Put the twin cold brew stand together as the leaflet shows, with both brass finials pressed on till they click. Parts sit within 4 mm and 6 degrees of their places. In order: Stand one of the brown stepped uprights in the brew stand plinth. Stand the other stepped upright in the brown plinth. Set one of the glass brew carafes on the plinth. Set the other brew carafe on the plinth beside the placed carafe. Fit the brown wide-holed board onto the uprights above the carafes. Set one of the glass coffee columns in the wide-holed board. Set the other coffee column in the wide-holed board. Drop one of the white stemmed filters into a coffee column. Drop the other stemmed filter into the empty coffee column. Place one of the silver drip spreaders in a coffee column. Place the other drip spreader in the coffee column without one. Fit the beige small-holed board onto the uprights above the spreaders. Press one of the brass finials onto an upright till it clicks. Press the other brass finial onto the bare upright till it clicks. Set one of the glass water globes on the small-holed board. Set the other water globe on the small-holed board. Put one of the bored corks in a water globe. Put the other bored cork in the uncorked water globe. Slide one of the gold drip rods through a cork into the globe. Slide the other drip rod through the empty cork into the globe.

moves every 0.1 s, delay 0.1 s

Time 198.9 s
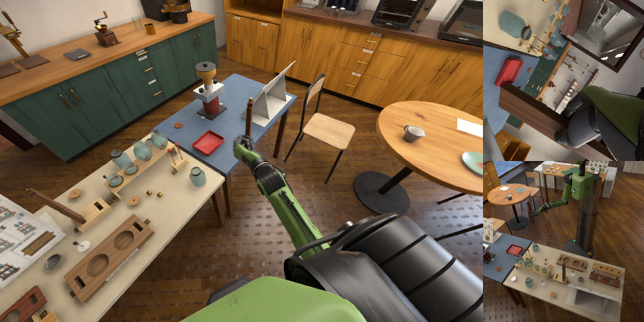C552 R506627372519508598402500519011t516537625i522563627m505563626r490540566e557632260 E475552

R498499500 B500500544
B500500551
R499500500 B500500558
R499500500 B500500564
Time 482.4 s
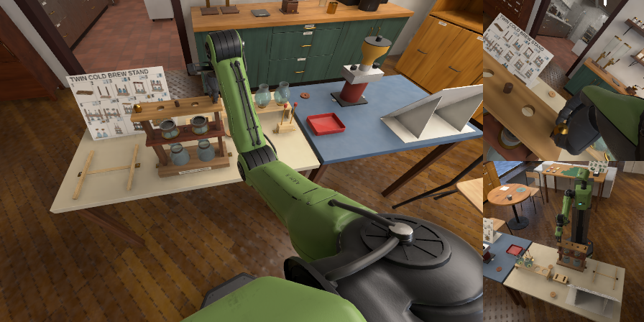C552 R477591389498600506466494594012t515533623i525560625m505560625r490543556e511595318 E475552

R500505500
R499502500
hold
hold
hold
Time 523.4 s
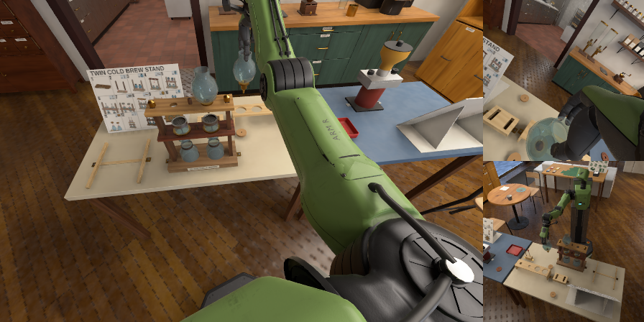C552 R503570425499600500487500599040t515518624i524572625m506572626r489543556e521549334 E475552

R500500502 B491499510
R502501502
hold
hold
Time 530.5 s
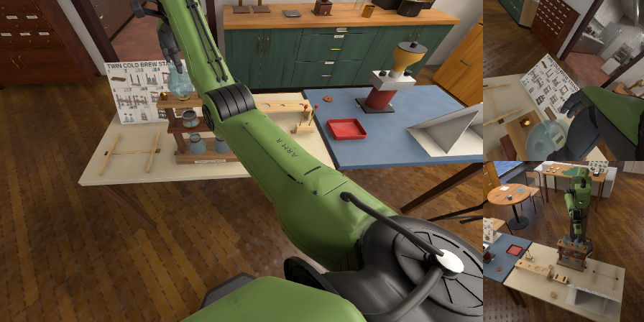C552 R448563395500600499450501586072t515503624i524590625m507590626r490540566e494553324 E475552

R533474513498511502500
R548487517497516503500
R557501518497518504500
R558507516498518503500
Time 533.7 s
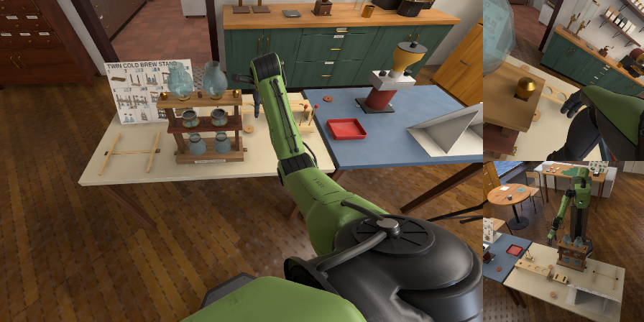C552 R516607397497600500519501598072t515503624i524590625m507590626r490540566e538601318 E475552

R501500499 B500500458
R502500499 B500500446
B500500436
B500500429
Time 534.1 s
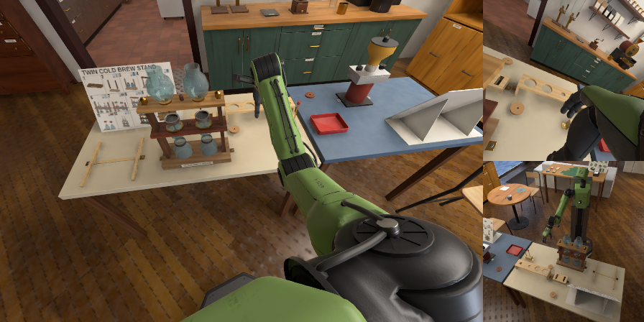C552 R516607397497600500520501598072t515503624i524590625m507590626r490540566e540601317 E475552

R500499500 B500500425
B500500424
B500500425
B500500430
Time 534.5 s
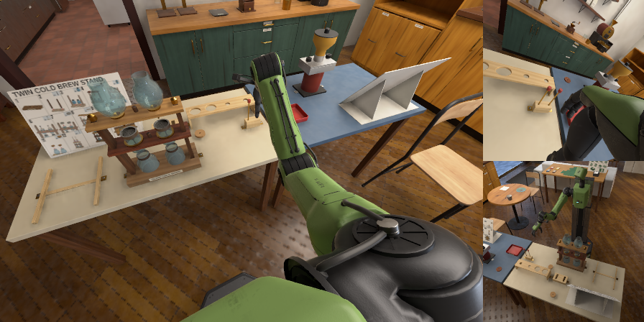C552 R516607397497600500520501598072t515503624i524590625m507590626r490540566e540601317 E475552

B500500437
B500500447
B500500458
R499500500 B500500473
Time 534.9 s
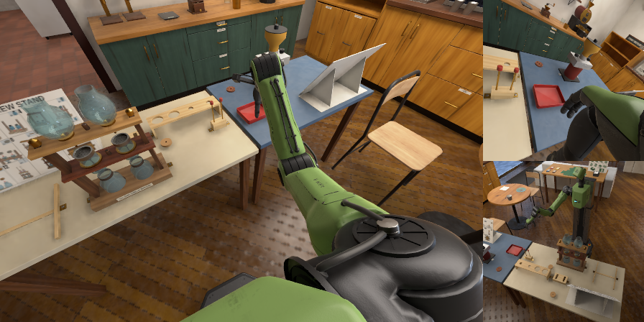C552 R516607397497600500520501598072t515503624i524590625m507590626r490540566e539601318 E475552

B500500487
R498500500 B503500497
B511500501
B522500501
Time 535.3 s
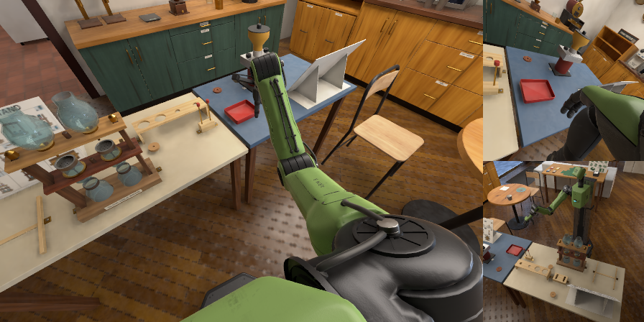C552 R516607397497600500519501598072t515503624i524590625m507590626r490540566e537601320 E475552

B532500501
B541500501
B549500501
B556500500
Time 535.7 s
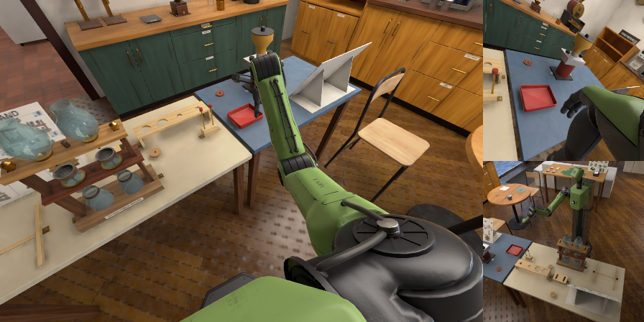C552 R516607397497600500519501598072t515503624i524590625m507590626r490540566e536601321 E475552

B561500500
B566500500
B569500500
B571500500
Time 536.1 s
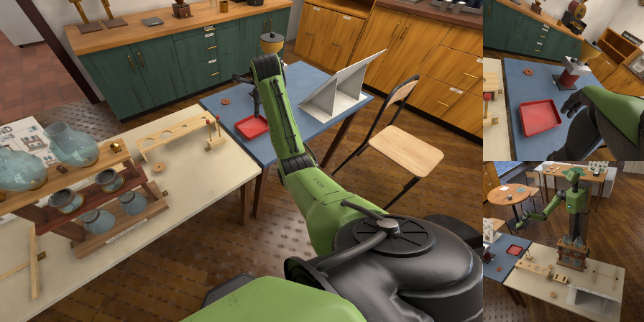C552 R516607397497600500519501598072t515503624i524590625m507590626r490540566e536601322 E475552

B571500500
B570500500
B567500500
B564500500
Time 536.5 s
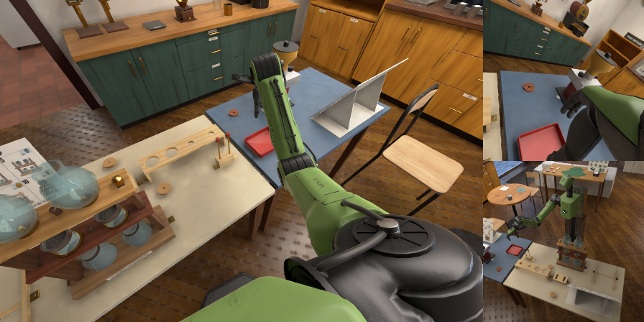C552 R516607397497600500519501598072t515503624i524590625m507590626r490540566e537601318 E475552

B558500500
B551500500
B543500500
B534500500
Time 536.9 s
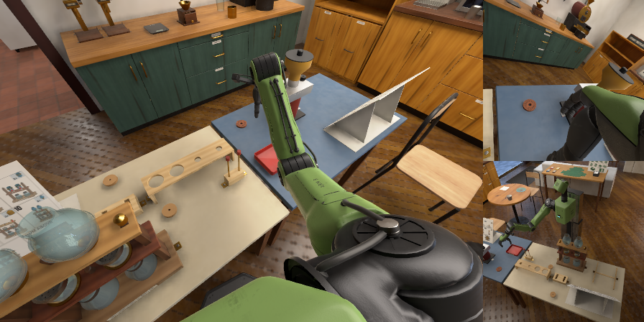C552 R516607397497600500519501598072t515503624i524590625m507590626r490540566e537601319 E475552

B525500500
B515500500
B505500501
B500500507
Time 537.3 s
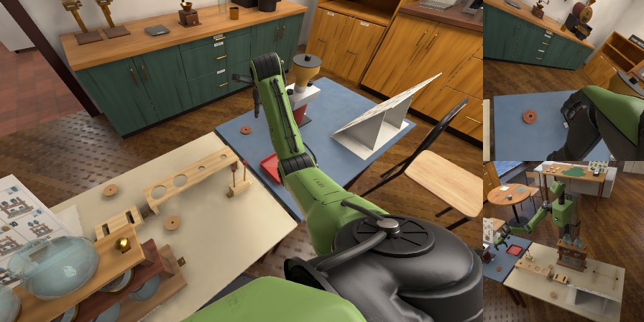C552 R516607397497600500519501598072t515503624i524590625m507590626r490540566e537601318 E475552

B499500518
B500500532
R497501501 B500500544
R497501500500499500500 B500500555
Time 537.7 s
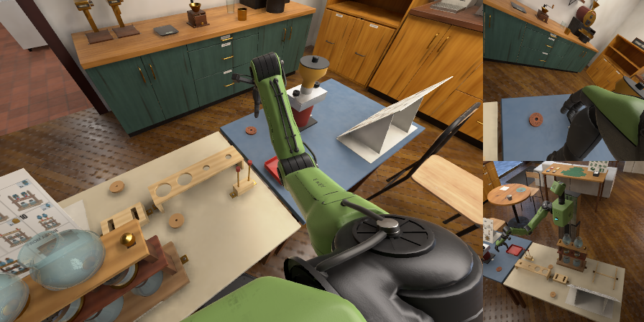C552 R516607397497600500519501598072t515503624i524590625m507590626r490540566e535601319 E475552

B500500563
B500500570
B500500575
R499500501 B500500579
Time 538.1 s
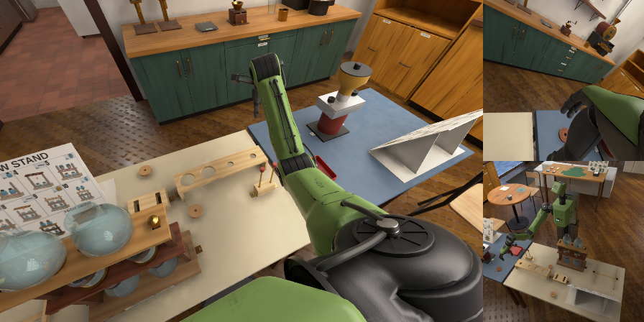C552 R515607397497600500519501598072t515503624i524590625m507590626r490540566e534602319 E475552

B500500581
B500500580
B500500577
B500500572
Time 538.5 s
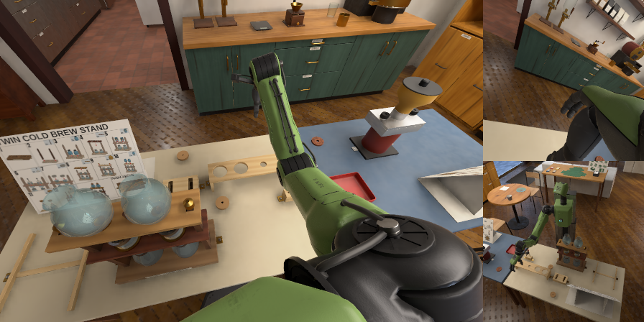C552 R515607397497600500519501598072t515503624i524590625m507590626r490540566e534601319 E475552

B500500566
B500500558
B500500549
R501500499 B500500537
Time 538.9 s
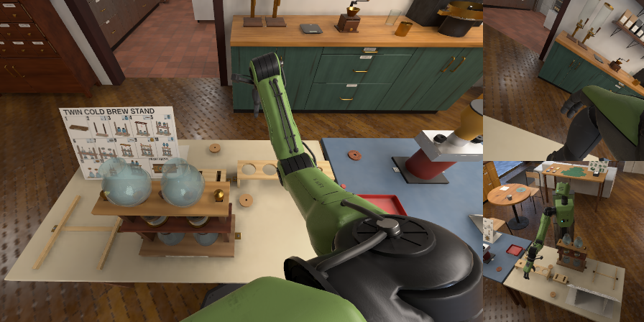C552 R515607397497600500519501598072t515503624i524590625m507590626r490540566e537601318 E475552

B500500525
R501500500 B500500513
R501500500500501500500
R501499500
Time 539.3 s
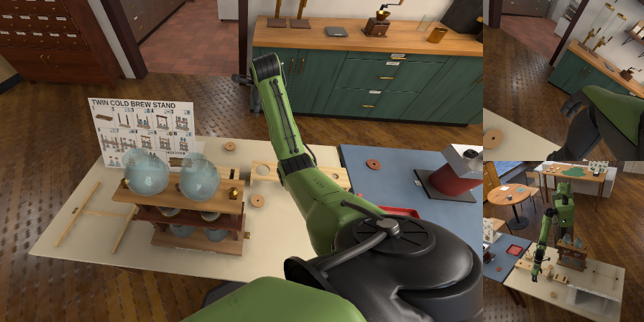C552 R516607397497600500519501598072t515503624i524590625m507590626r490540566e537601318 E475552

R500499500500500500500
hold
hold
R494509504500497500500
